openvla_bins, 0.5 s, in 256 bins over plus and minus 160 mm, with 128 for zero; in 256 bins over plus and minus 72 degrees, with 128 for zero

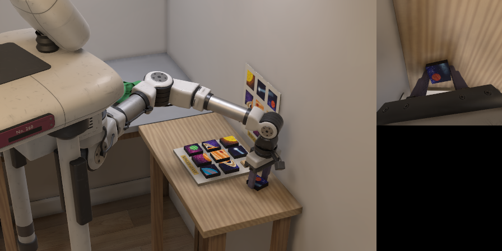R 223 177 1881, -10 80 60, -77 32 -55, 49. Camera 1126, 2 -86 -51

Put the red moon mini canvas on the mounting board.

128 116 121 128 128 128 104
